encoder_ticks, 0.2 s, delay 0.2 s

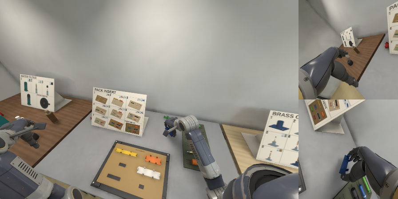R joints 56 23 -57 112 17 -85 -4, 482 -246 79, 4 -13 -99, 98 19 1, 63, tips 15 9 125, 21 92 125, 4 82 125, -12 83 122, -28 85 109. L joints 20 35 13 118 -1 -94 -8, 484 425 254, 33 18 -93, -82 -43 -37, 96, tips 15 12 123, 21 -106 124, 4 -106 125, -13 -107 122, -28 -104 102. Torso joints 627. Base. Head -13 37. Camera 118 -20 643, 78 -17 -60, -22 -98 0
2688,2312,1404,3319,2238,1086,1999,63,15,9,125,21,92,125,4,82,125,-12,83,122,-28,85,109,2275,2450,2201,3391,2031,981,1953,96,15,12,123,21,-106,124,4,-106,125,-13,-107,122,-28,-104,102,627,0,0,2048,1904,2467

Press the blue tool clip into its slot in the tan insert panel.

2622,2278,1340,3386,2230,1058,1992,48,16,24,123,21,77,126,4,82,125,-13,83,122,-28,85,109,2275,2450,2201,3391,2031,982,1953,96,15,12,123,21,-106,124,4,-106,125,-13,-107,122,-28,-104,102,627,0,0,2048,1904,2467
